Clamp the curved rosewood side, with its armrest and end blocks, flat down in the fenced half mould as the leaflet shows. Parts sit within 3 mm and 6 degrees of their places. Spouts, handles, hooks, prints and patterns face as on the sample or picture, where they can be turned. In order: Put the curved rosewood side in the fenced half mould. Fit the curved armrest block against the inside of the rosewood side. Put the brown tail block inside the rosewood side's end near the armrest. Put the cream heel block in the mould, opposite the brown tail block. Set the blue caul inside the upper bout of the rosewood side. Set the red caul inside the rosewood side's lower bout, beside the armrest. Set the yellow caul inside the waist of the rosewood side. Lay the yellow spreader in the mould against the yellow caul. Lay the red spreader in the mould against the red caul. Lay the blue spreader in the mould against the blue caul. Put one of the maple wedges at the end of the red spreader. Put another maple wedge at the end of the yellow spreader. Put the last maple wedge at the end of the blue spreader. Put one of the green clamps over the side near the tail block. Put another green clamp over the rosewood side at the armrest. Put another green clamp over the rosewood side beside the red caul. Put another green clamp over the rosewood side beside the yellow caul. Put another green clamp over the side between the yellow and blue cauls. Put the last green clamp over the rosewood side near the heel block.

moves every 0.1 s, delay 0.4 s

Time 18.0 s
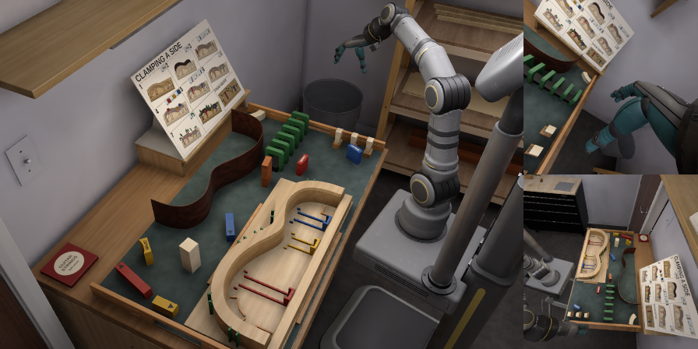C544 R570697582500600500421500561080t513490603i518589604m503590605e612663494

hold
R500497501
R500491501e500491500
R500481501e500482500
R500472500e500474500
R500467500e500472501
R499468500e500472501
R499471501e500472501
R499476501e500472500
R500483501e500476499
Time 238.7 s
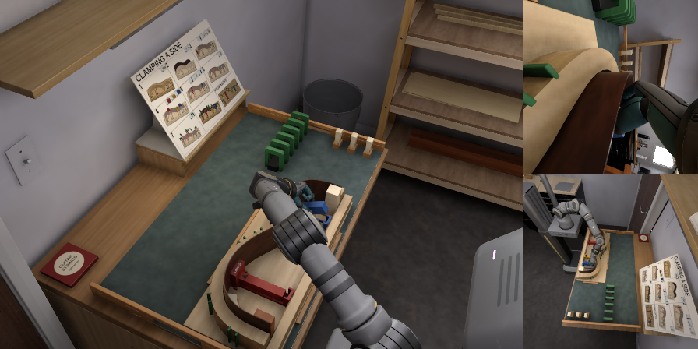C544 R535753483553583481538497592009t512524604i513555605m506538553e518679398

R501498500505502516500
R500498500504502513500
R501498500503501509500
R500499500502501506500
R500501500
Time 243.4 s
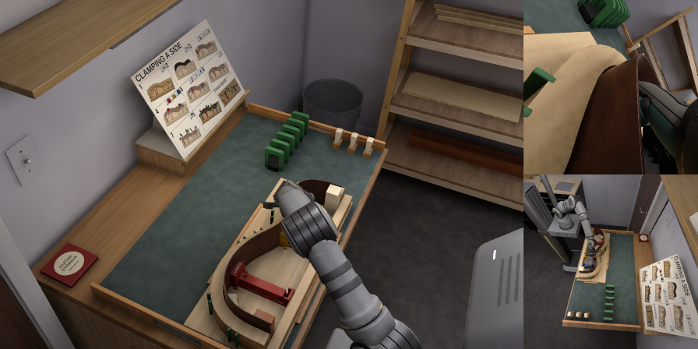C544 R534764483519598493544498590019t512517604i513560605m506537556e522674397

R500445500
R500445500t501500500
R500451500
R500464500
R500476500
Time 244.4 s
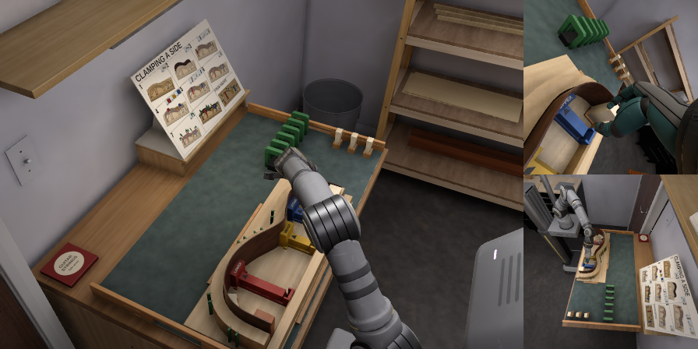C544 R535736483519598493543498590019t513517604i513562605m505536562e530661390

R499496500
R499492500
R499485500
R500481500
R500482500
R500486500
R500491501
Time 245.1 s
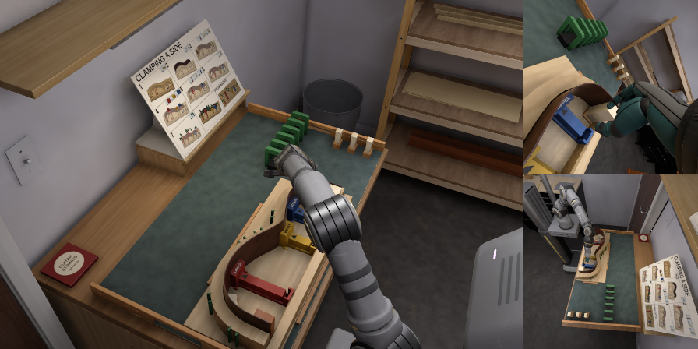C544 R534734483519598493543498590019t513517604i513562605m505536562e530661389

hold
hold
hold
hold
B500498500
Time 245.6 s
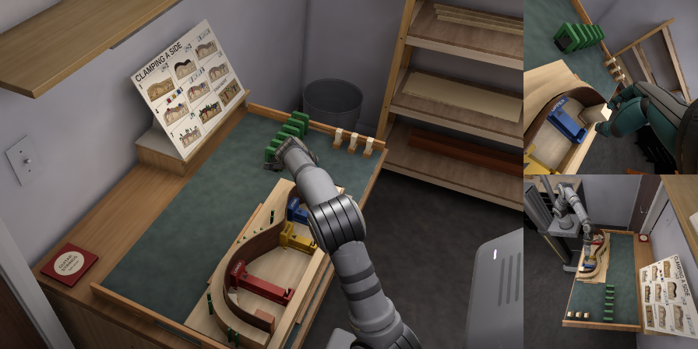C544 R534728483519598493544498590019t513517604i513562605m505536562e532659388

B499492500
R500500500 B499482500
B498472500
B497463500
B496455500
B496447500
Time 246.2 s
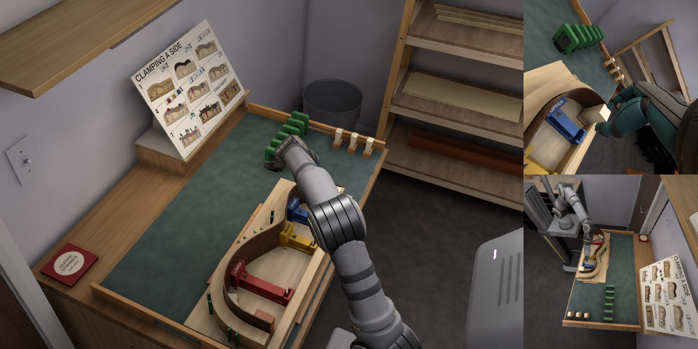C544 R535728485519598493544498590019t513517604i513562605m505536562e533659391

B496441500
B495435500
B494431500
B494428500
B494427500
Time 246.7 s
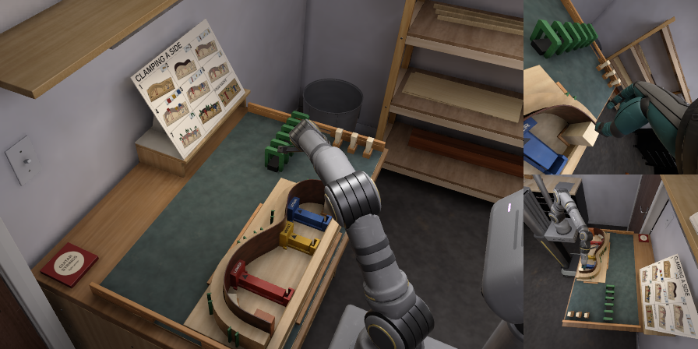C544 R547728504519598493544498590019t513517604i513562605m505536562e545659412

B495427500
B495428500
B495430500
B494433500
B495438500
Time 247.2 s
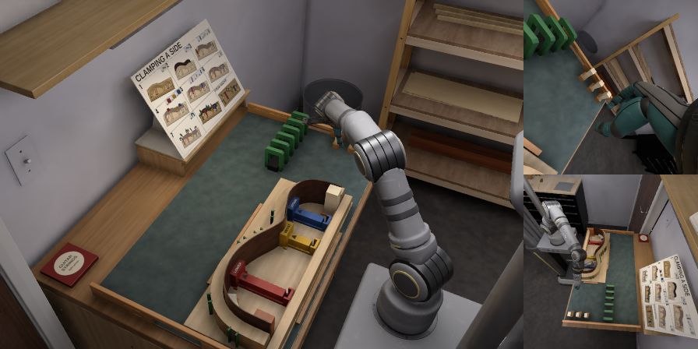C544 R565728535519598493544498590019t513517604i513562605m505536562e564659443

B496445500
B497453500
B497461500
B497469500
B498478500
